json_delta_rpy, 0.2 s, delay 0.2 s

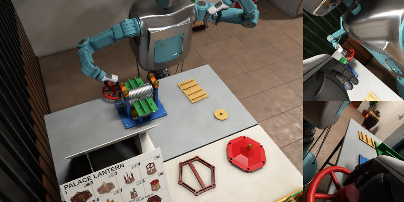R 251 -416 72, -4 5 -100, 32 95 3, 23, tips 11 25 123, 29 62 125, 4 64 125. L 285 192 372, 0 0 -100, 18 98 0, 38, tips 15 -20 124, 21 -74 125, 4 -73 125. Base. Camera 1349 -648 1246, -59 26 -76, 40 91 0

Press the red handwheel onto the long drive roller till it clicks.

{"right": {"position": {"x": 4.8, "y": -9.9, "z": 3.8}, "rotation": {"roll": 3.0, "pitch": 3.1, "yaw": -8.2}, "grip": 0.08, "thumb": {"thumb_x": 1.9, "thumb_y": 0.7, "thumb_z": -0.3}, "index": {"index_x": -0.2, "index_y": -0.9, "index_z": -1.0}}}
